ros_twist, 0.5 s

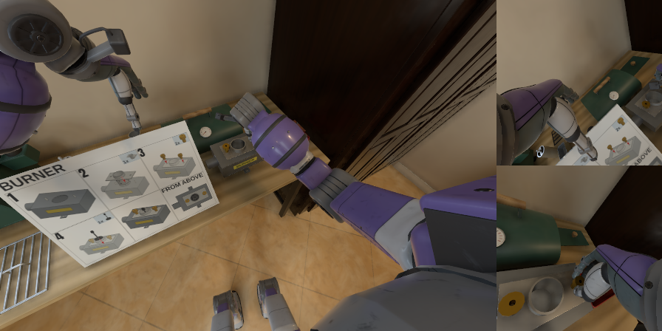R 556 -144 103, -1 1 -100, 86 -51 -1, 14, tips 11 35 123, 26 61 124, 7 67 125, -10 43 56. L 493 141 333, 0 0 -100, -100 0 0, 96, tips 15 12 123, 21 -106 124, 4 -106 125, -13 -107 122. Base. Head -14 56. Camera 117 -17 580, 54 -14 -83, -25 -97 0

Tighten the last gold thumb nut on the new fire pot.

right_twist: {linear: {x: 0.000, y: 0.001, z: 0.000}, angular: {x: 0.00, y: 0.00, z: 0.00}}
right_gripper: {position: 0.018}
right_thumb: {thumb_x: -0.029, thumb_y: -0.069, thumb_z: 0.033}
right_index: {index_x: 0.010, index_y: 0.035, index_z: 0.013}
right_middle: {middle_x: 0.005, middle_y: 0.043, middle_z: 0.017}
right_ring: {ring_x: 0.000, ring_y: -0.002, ring_z: 0.002}
left_twist: {linear: {x: 0.000, y: 0.000, z: 0.000}, angular: {x: 0.00, y: 0.00, z: 0.00}}
left_gripper: {position: 0.096}
left_thumb: {thumb_x: 0.000, thumb_y: 0.000, thumb_z: 0.000}
left_index: {index_x: 0.000, index_y: 0.000, index_z: 0.000}
left_middle: {middle_x: 0.000, middle_y: 0.000, middle_z: 0.000}
left_ring: {ring_x: 0.000, ring_y: 0.000, ring_z: 0.000}
cmd_vel: {linear: {x: 0.000, y: 0.000}, angular: {z: 0.000}}
head: {pan: 0.00, tilt: 0.00}
